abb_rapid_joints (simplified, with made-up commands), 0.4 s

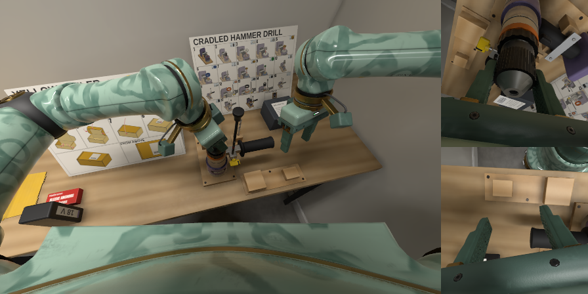R joints 105 46 -106 122 136 -107 79, 346 -206 191, -21 -11 -97, -47 88 0, 65. L joints 74 25 -75 128 100 -108 73, 351 4 196, 19 -32 -93, 86 51 0, 47. Torso joints 392. Base. Camera 116 -1 553, 51 -1 -86, -1 -100 0
T_ROB_R: MoveAbsJ [105.1,46.2,-105.9,121.5,135.7,-107.4,79.3], v10, fine, tool0;
T_ROB_R: g_MoveTo 64.7;
T_ROB_L: MoveAbsJ [74.3,25.5,-75.0,128.5,99.9,-107.8,72.5], v10, fine, tool0;
T_ROB_L: g_MoveTo 47.0;
Set_torso [391.7];
Set_base [0.0,0.0,0.0];

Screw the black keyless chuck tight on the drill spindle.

T_ROB_R: MoveAbsJ [105.1,46.1,-105.9,121.4,135.8,-107.4,79.4], v10, fine, tool0;
T_ROB_L: MoveAbsJ [69.0,24.3,-66.0,115.6,120.8,-111.4,8.2], v150, fine, tool0;
T_ROB_L: g_MoveTo 43.4;
Set_base [0.0,-0.1,0.0];
